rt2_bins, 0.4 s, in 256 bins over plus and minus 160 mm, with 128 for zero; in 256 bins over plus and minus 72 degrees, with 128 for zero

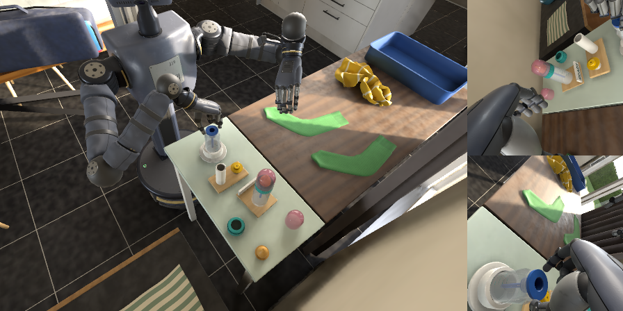R 392 7 146, 32 -5 -95, 19 98 2, 30, tips 14 16 124, 15 77 126, 6 45 63, -10 42 56, -22 41 51. L 520 224 252, 30 16 -94, -47 88 0, 73, tips 15 -3 124, 21 -90 126, 4 -91 125, -12 -91 122, -28 -93 108. Base. Camera 868 -313 825, -41 38 -83, 62 78 5

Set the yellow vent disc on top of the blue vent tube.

0 163 131 136 129 131 114 160 129 126 128 128 131 128 128 127 136 128 127 134 128 127 133 128 128 128 128 128 128 62 128 128 128 128 128 128 128 128 128 128 128 128 128 128 128 128 128 128
